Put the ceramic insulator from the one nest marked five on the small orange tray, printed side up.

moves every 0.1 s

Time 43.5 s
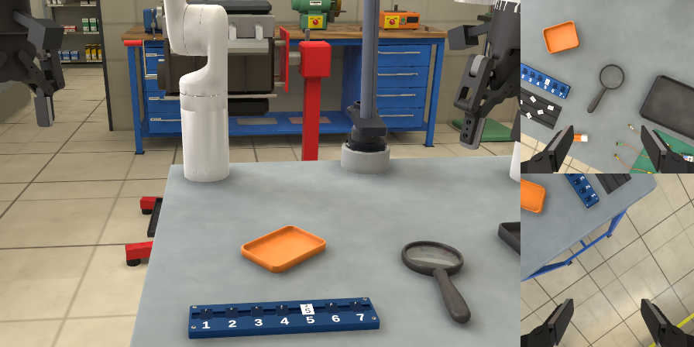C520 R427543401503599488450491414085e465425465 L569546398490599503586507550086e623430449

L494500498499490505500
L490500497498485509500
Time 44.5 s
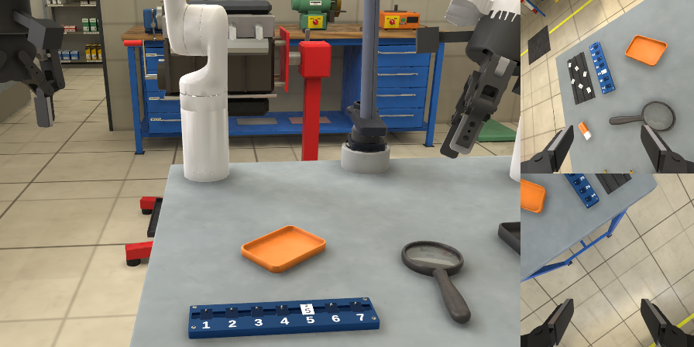C520 R427543401504599488450491414085e465425465 L555548394458586472517537591086e627425459

L486502497497479512500
L488503496497480511500
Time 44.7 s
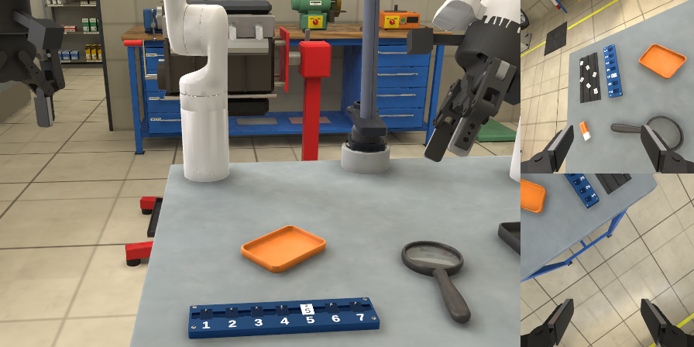C520 R427543401504599488450491414085e465425465 L552548393456582464499540592086e625425460

L488503497497481511500
L487503497498481511500
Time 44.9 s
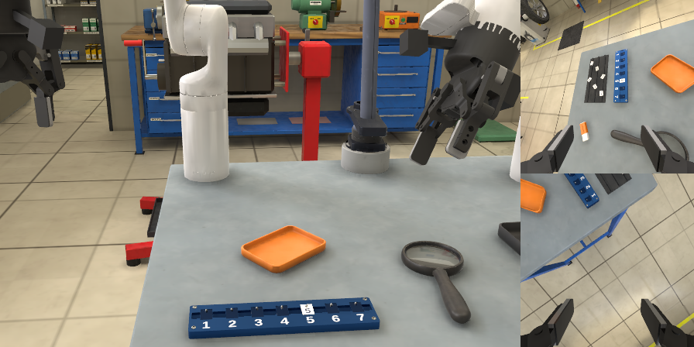C520 R427543401504599488450491414085e465425465 L550549392455578456482540590086e623425461

L487505497498481510500
L487504497497481510500
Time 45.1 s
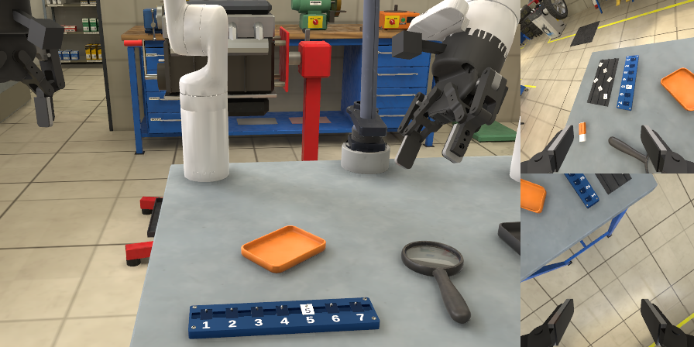C520 R427543401504599488450491414085e465425465 L546550391456574449466539586086e619426461

L488506498497480510500e476508494
L487506497497480510500e473510492
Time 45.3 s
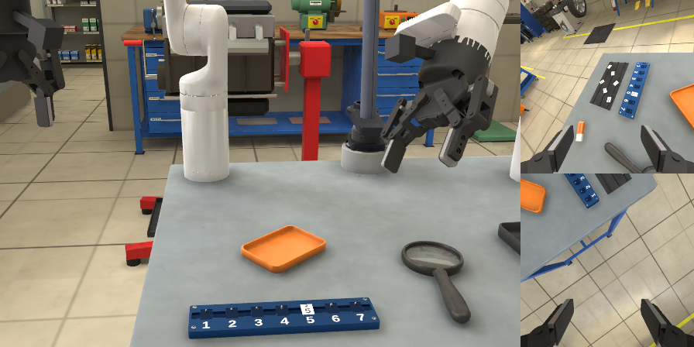C520 R427543401503599488450491414085e465425465 L544551390459569441451537578086e614428459

L486507497498479511500e467513493
L485508497497478512500
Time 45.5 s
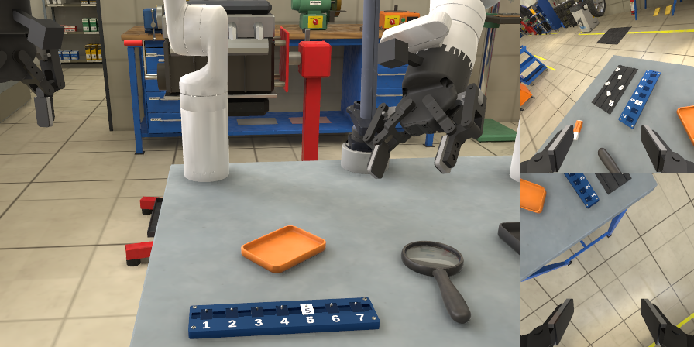C520 R427543401503599488450491414085e465425465 L541552389463565434435533569086e607430458

L484509497497477512460
L482511497497476512460
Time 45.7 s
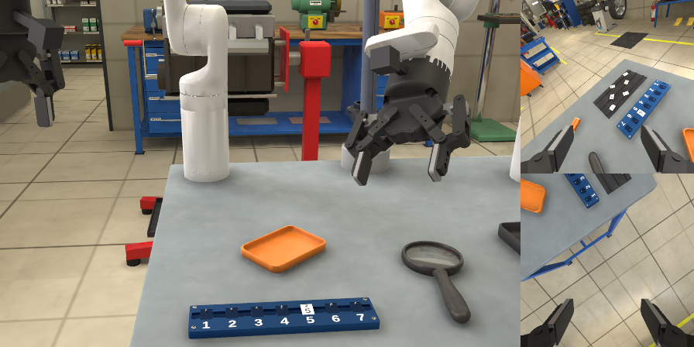C520 R427543401503599488450491414085e465425465 L537554388469561426421527555086e599434456

L482512497497476512460
L482514498497475512500
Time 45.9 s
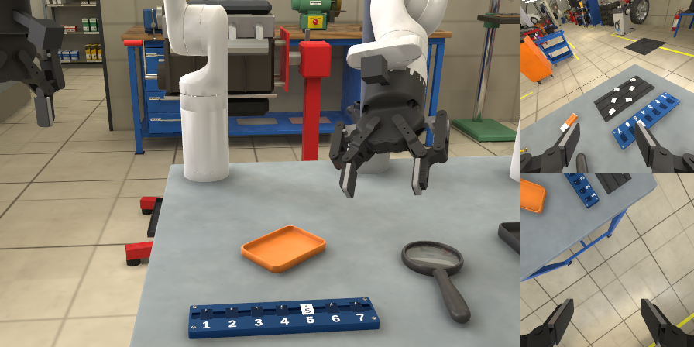C520 R427543401503599488450491414085e465425465 L534557388478557421410520539063e589439456

L480515497498475512460
L478518498498475512467
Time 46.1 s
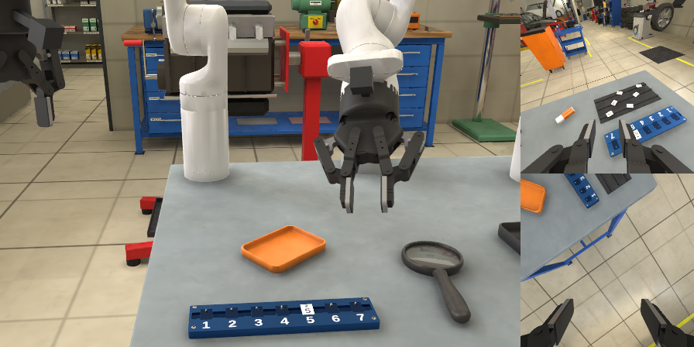C520 R427543401503599488450491414085e465425465 L530560387489554417403512521028e579446456

L479521498498475512500
L478524499499478511500
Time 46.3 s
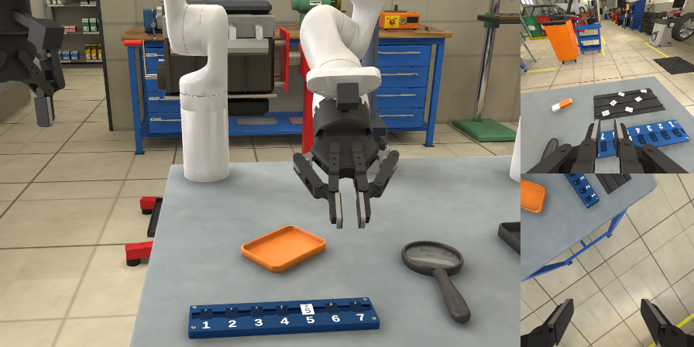C520 R427543401503599488450491414085e465425465 L525565387499553415400503502019e570454456

L478526498499480509500
L479529499501486506500
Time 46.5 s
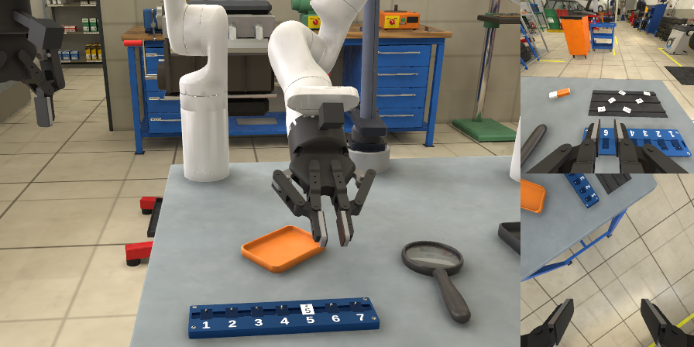C520 R427543401503599488450491414085e465425465 L520571386508553416401496488019e562463456

L481531500502493503500
L485526498503500499500
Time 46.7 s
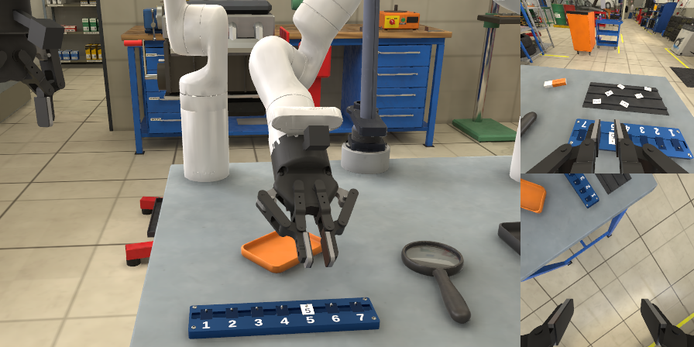C520 R427543401503599488450491414085e466425465 L516578386511555417401496485019e557470455

L489522501504507496500
L494514500503508497500
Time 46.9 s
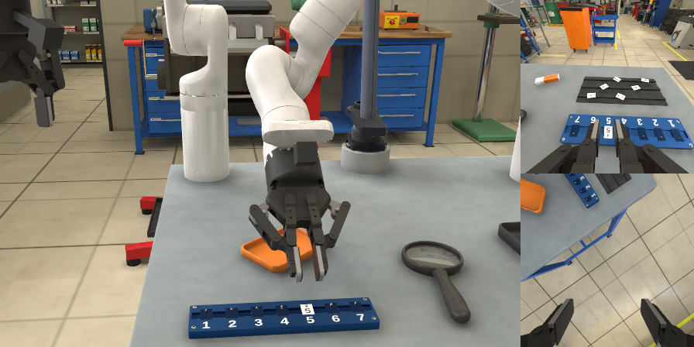C520 R427543401503599488450491414085e465425465 L514582386508557418400499490019e556473454

L498511500
L499506500
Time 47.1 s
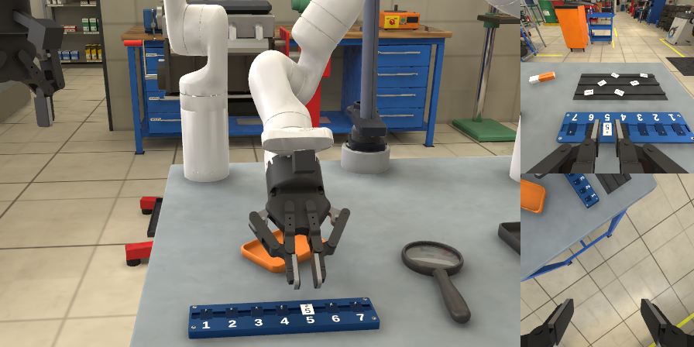C520 R427543401503599488450491414085e465425465 L514584386506557418400500492019e555474453

hold
hold
hold
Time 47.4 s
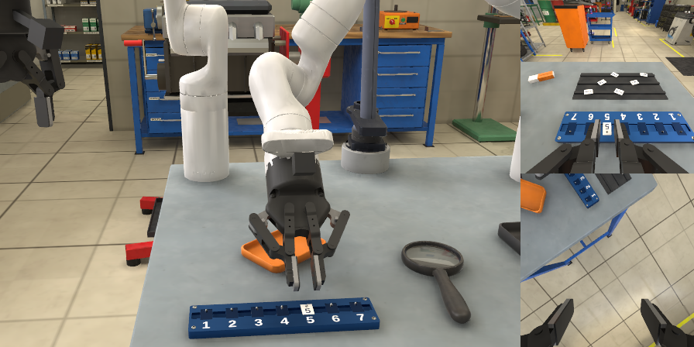C520 R427543401504599488450491414085e465425465 L514584386506557418400500492019e555474453

hold
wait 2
L500504497
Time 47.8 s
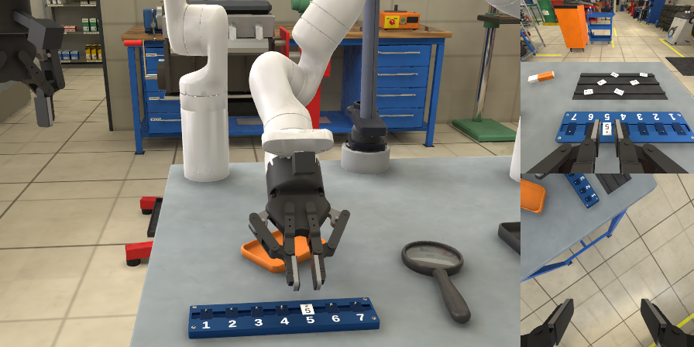C520 R427543401504599488450491414085e465425465 L514584386506557418400500492019e555474453

L501508494
L502509495
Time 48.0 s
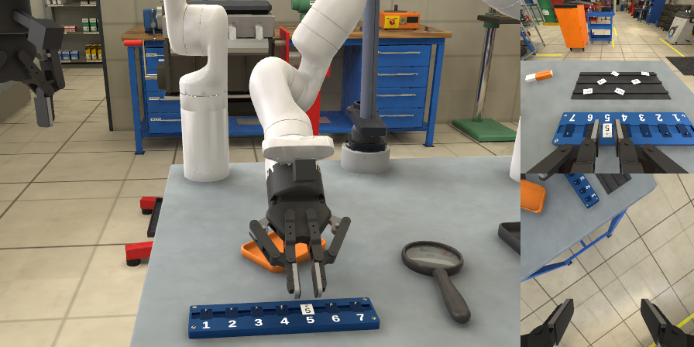C520 R427543401504599488450491414085e465425465 L514586384507557418400500492019e555476452

L500506497
L499504499
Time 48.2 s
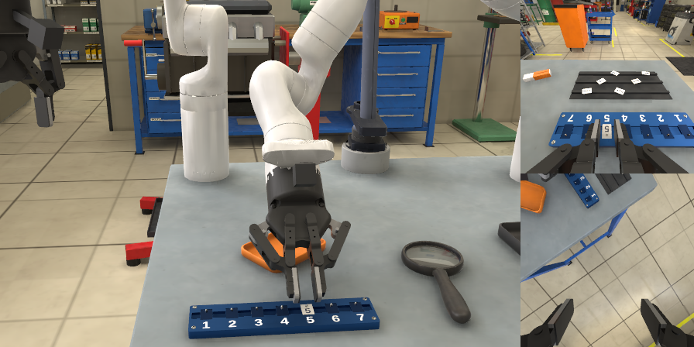C520 R427543401504599488450491414085e465425465 L514587384506557418400500492019e555477452

L501505500
L500503500
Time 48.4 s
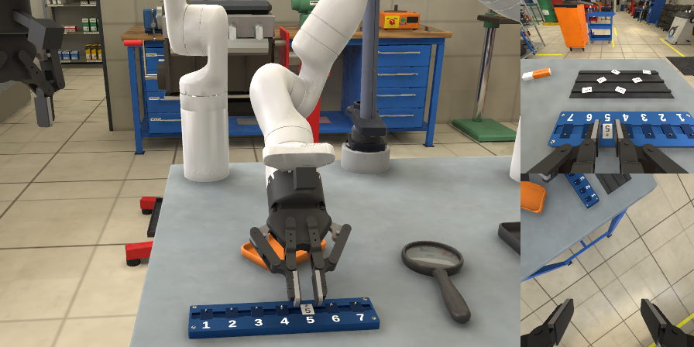C520 R427543401504599488450491414085e465425465 L514588384506557418400500492019e554477452

L500503500
hold
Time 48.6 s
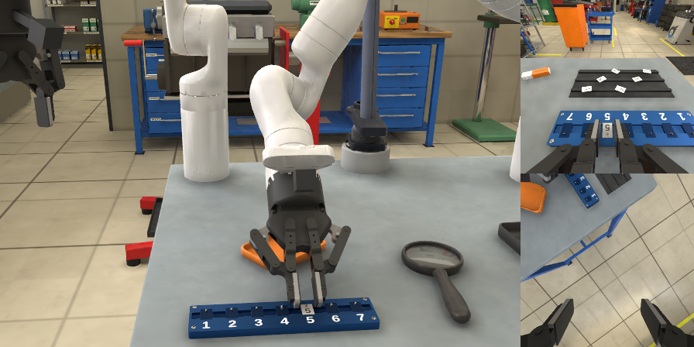C520 R427543401504599488450491414085e465425465 L514589384506557418400500492019e554478452

L500501500
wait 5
L500500500500500500495
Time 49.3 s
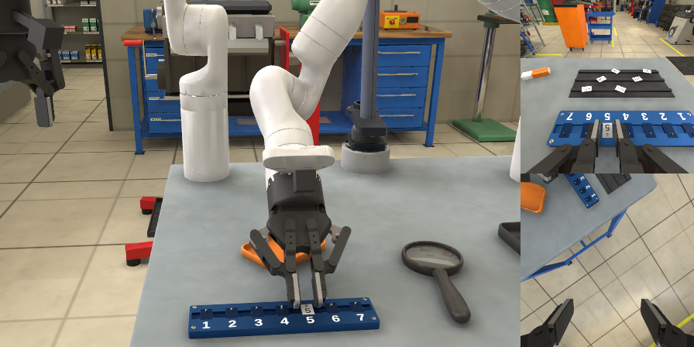C520 R427543401504599488450491414085e465425465 L514589384506557418400500492019e554478452

hold
hold
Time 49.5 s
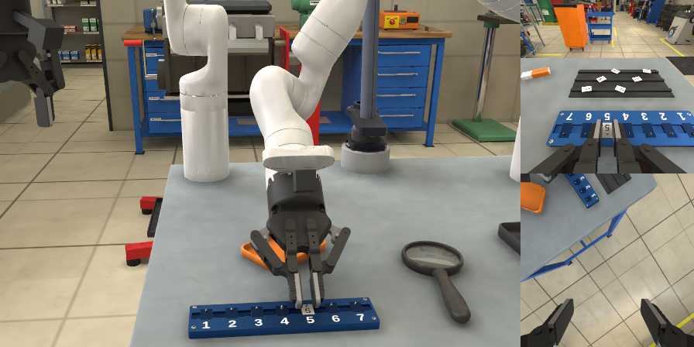C520 R427543401504599488450491414085e465425465 L514589384506557418400500492014e554478452

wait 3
L500500500500500500505
L500500501
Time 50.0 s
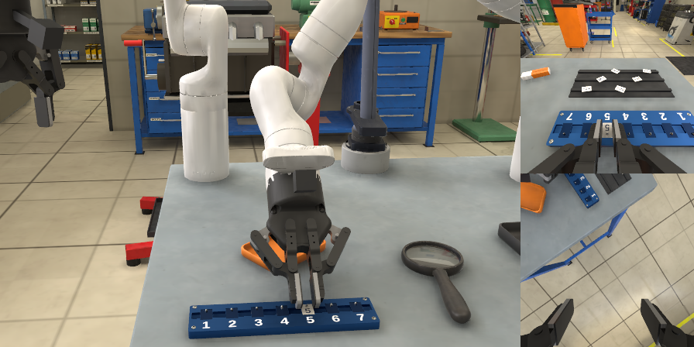C520 R427543401504599488450491414085e465425465 L514589384506557418400500492014e554478452

hold
hold
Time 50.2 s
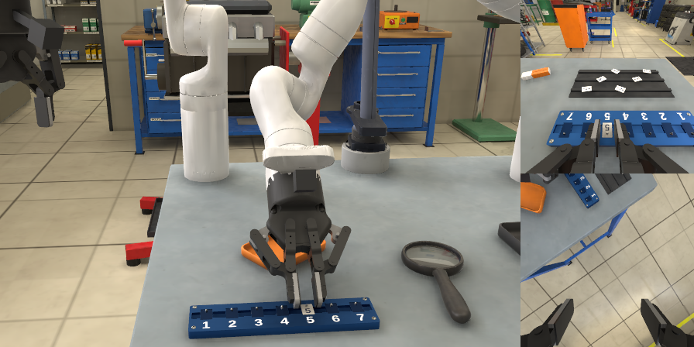C520 R427543401504599488450491414085e465425465 L514589384506557418400500492019e554478452

hold
hold
hold
hold
L500500500500500500495
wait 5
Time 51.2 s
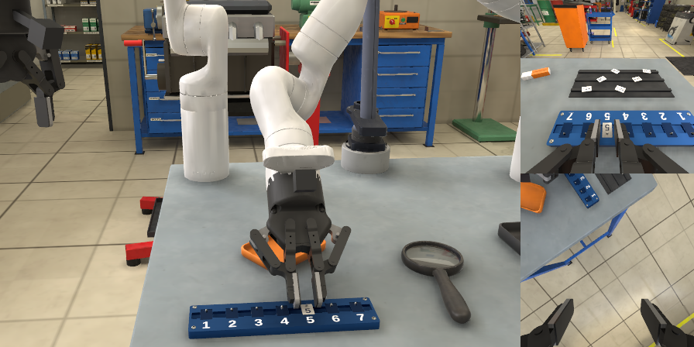C520 R427543401504599488450491414085e465425465 L514589384506557418400500492019e554478452

hold
hold
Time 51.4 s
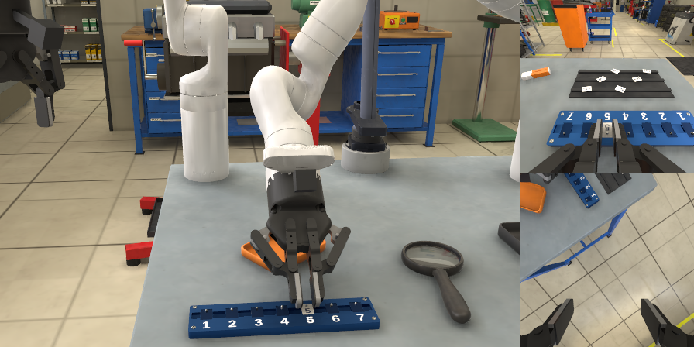C520 R427543401504599488450491414085e465425465 L514589384506557418400500492014e554478452

hold
hold
L500500500500500500495
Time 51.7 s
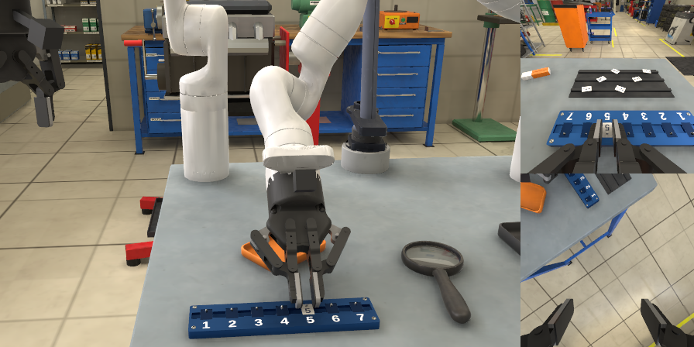C520 R427543401504599488450491414085e465425465 L514589384506557418400500492014e554478452

hold
hold
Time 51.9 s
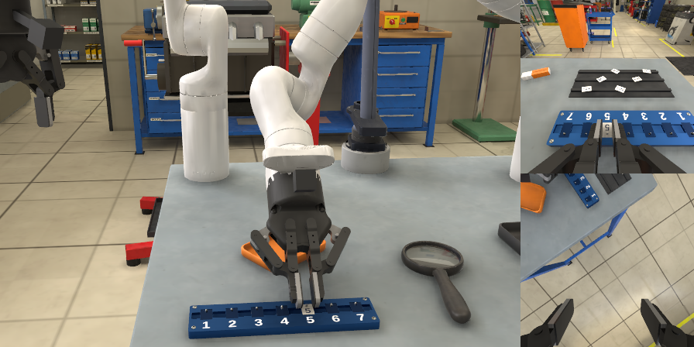C520 R427543401504599488450491414085e465425465 L514589384506557418400500492013e554478452

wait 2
L500499500
hold
L500498500500500500504
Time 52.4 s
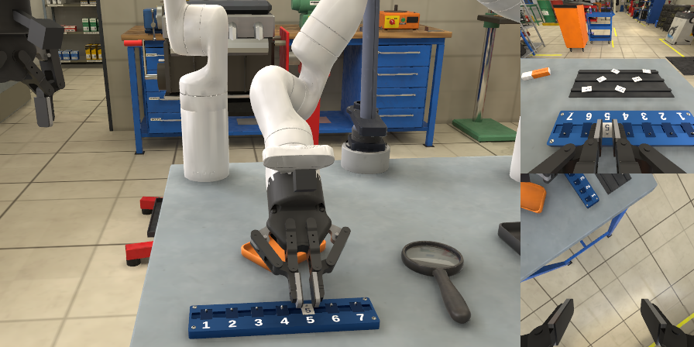C520 R427543401504599488450491414085e465425465 L514588384506557418400500492013e554478452

L500498500
hold
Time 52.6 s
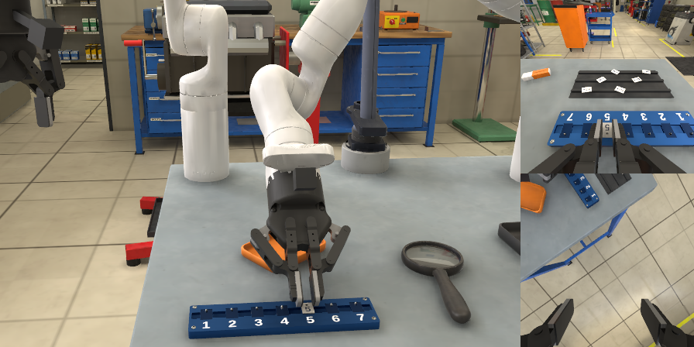C520 R427543401504599488450491414085e465425465 L514588384506557418400500493013e554478452

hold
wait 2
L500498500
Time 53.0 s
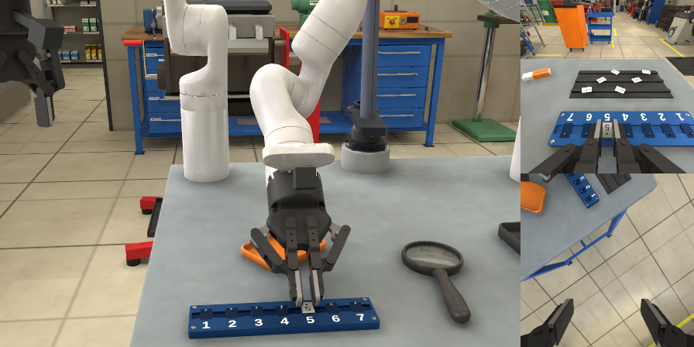C520 R427543401504599488450491414085e465425465 L514588384506557418400500492013e554478452

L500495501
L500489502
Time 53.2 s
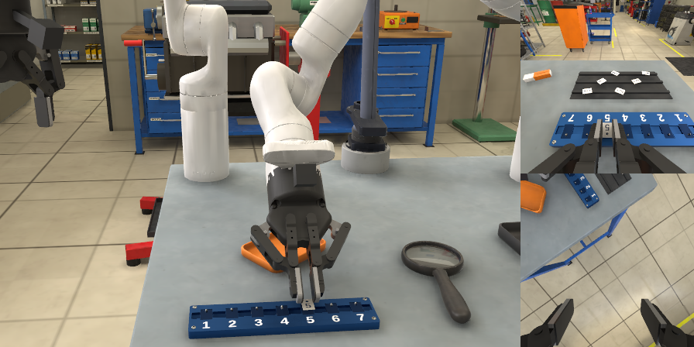C520 R427543401504599488450491414085e465425465 L514586384506557418400500493013e554477452

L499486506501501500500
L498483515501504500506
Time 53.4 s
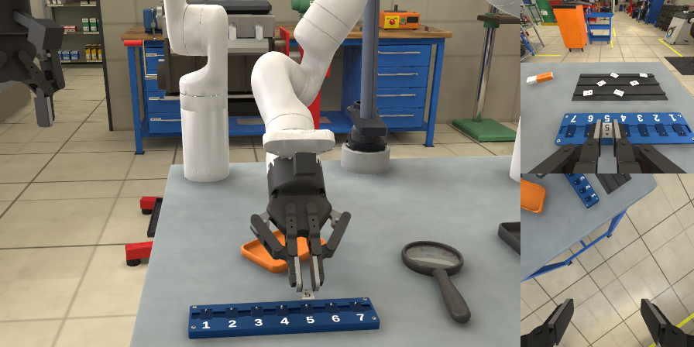C520 R427543401504599488450491414085e465425465 L514583386505558418400500494014e556474453

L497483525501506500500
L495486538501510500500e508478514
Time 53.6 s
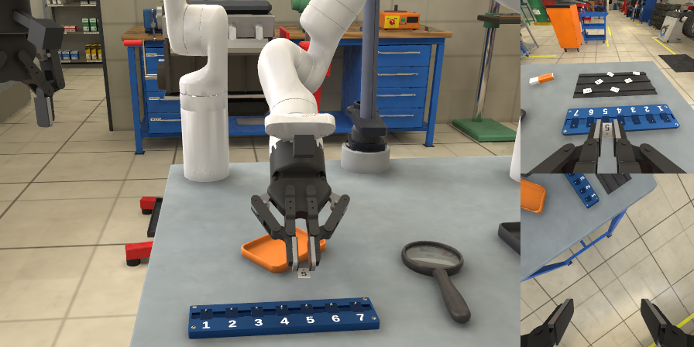C520 R427543401504599488450491414085e465425465 L513579393500558419400499500014e558469455

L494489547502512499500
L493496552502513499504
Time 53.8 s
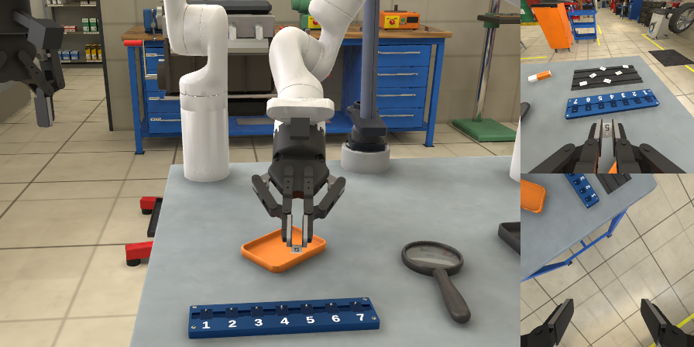C520 R427543401504599488450491414085e465425465 L512577404492560420401500510013e559464459

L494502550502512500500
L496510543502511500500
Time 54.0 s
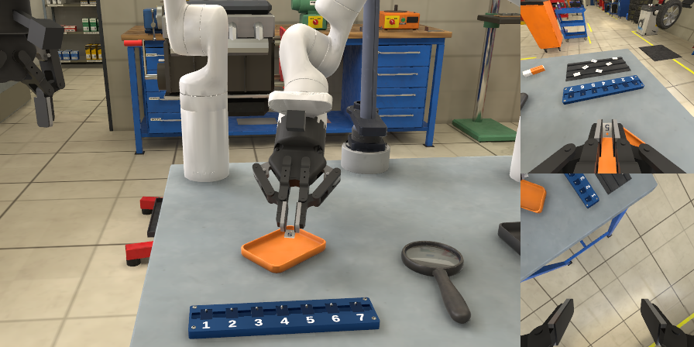C520 R427543401504599488450491414085e465425465 L510578415484561422402500519012e559461464

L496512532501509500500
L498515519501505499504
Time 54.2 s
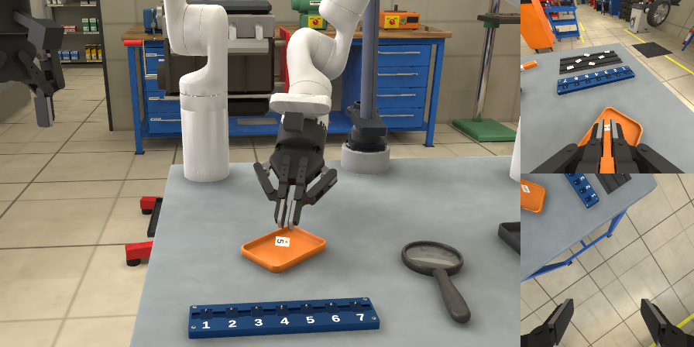C520 R427543401504599488450491414085e465425465 L510581421480561424403500525007e558462467

L498514510501503500510
L500508504500501500503
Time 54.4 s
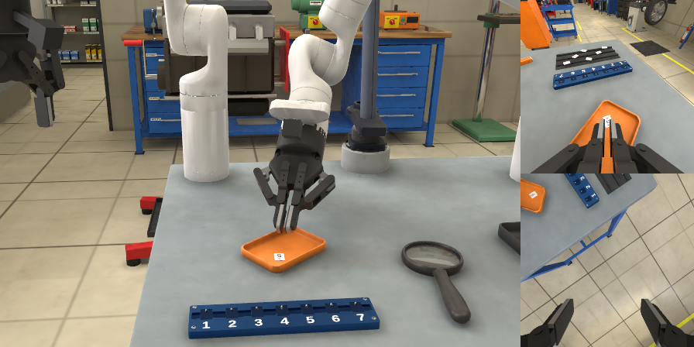C520 R427543401504599488450491414085e465425465 L509584423479562424404500526007e556463467

hold
hold
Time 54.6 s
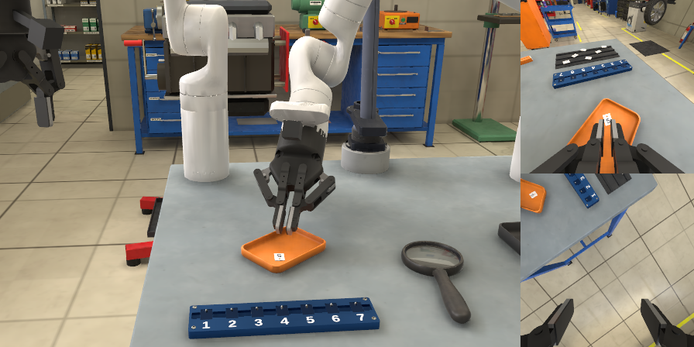C520 R427543401504599488450491414085e465425465 L510584423479561424404500527009e556464468

L500500499
L500497501500500500540
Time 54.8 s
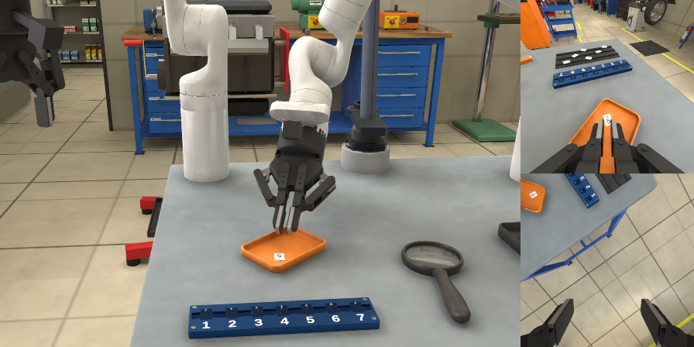C520 R427543401504599488450491414085e465425465 L510584423479561424404500527009e556464468

L501489504500500500540
L501479508500500500540
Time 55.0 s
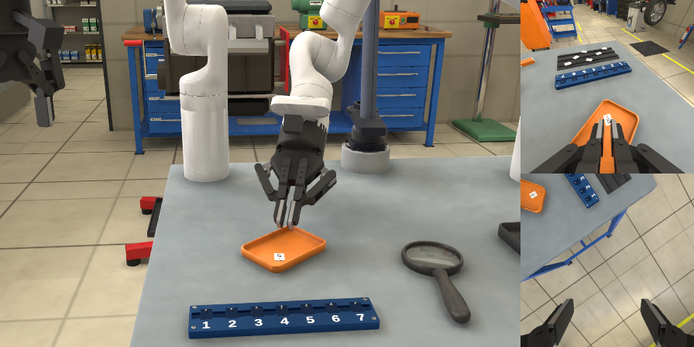C520 R427543401504599488450491414085e465425465 L510581424479561424404500527009e557462468

L503472513500500500540
L505469518500500500540
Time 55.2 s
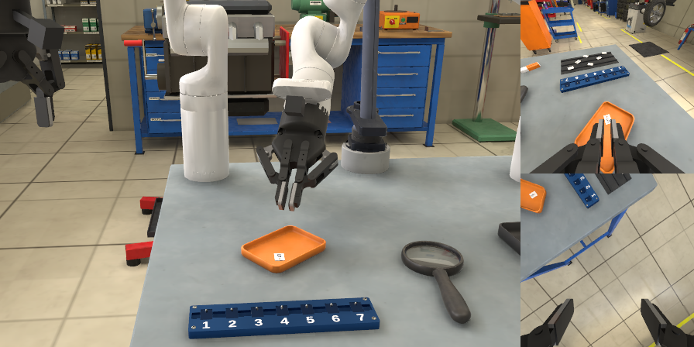C520 R427543401504599488450491414085e465425465 L511574427479561424404500527009e560458470

L506471522500500500540
L506477521500500500540
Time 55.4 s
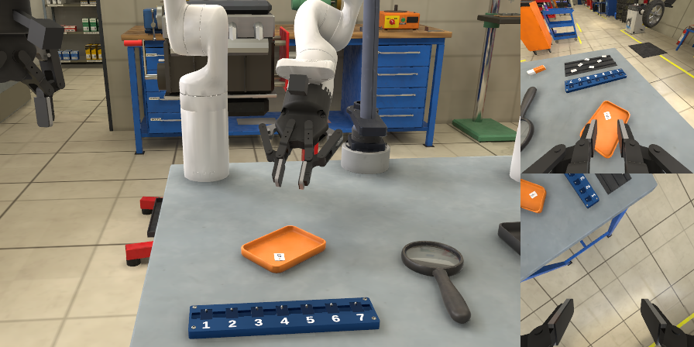C520 R427543401504599488450491414085e465425465 L512568432478561424404500527039e564452474

L505485516500499500540
L503492510500499499537
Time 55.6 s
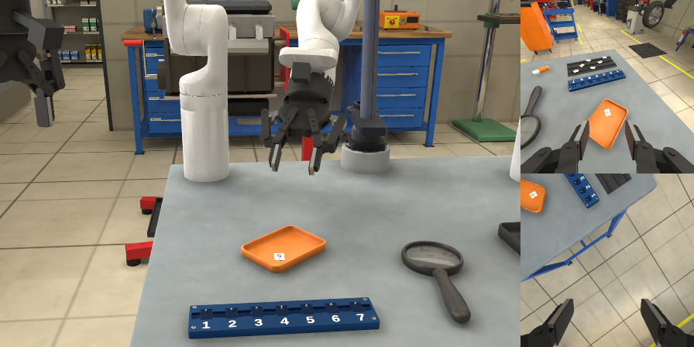C520 R427543401504599488450491414085e465425465 L513565435479561424404500527056e566450476

hold
hold
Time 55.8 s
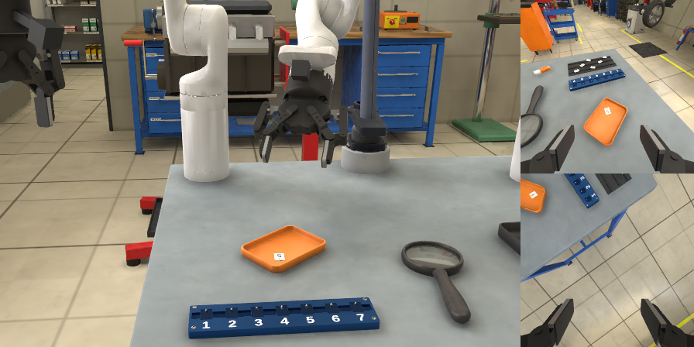C520 R427543401504599488450491414085e465425465 L513565436479561424404500527086e566449476

hold
hold
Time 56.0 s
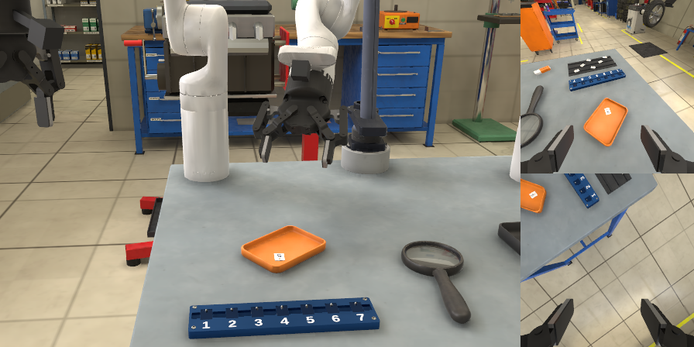C520 R427543401504599488450491414085e465425465 L513565436479561424404500527086e566449476

hold
hold
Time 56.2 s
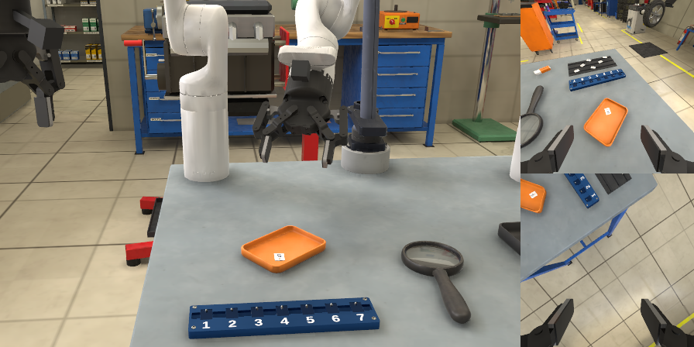C520 R427543401504599488450491414085e465425465 L513565436479561424404500526086e566449476

hold
hold
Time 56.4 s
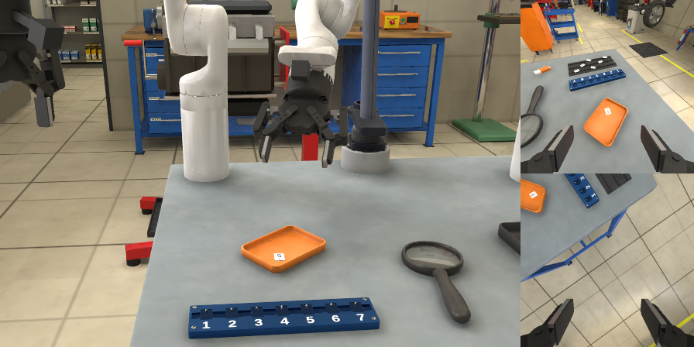C520 R427543401504599488450491414085e465425465 L513565436479561424404500526086e566449476

hold
